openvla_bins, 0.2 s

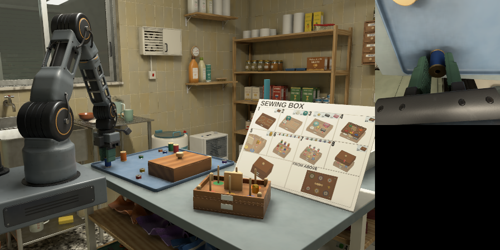R -316 130 1288, 2 99 17, 82 8 -56, 25. Base. Camera 381, -2 -99 -17

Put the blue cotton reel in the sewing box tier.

130 106 123 128 128 128 60 128 128 128
